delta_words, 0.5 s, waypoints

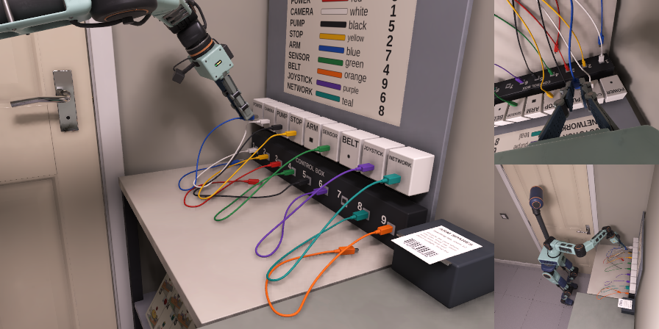R -6 221 1046, 52 81 27, -45 0 89, 15. Base. Camera 405, 0 33 94, 100 -1 0

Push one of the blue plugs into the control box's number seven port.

R right 52 near 183 tipaway 0 close 15
